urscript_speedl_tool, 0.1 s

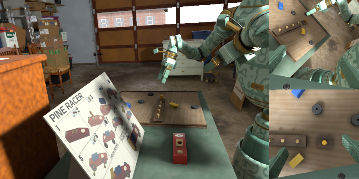R 131 296 1112, -39 91 -11, -6 9 99, 110. L 273 125 672, -12 49 86, 87 -38 33, 110. Base. Camera 1175, -2 30 95, 100 6 0

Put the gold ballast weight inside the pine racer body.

speedl(in_tool([-0.011, 0.029, -0.011, -0.13, -0.12, -0.15]), a=5) # right
rq_move(0) # right
speedl(in_tool([0.000, 0.000, 0.000, 0.00, 0.00, 0.00]), a=5) # left
rq_move(0) # left
set_base([0.000, 0.000, 0.00])
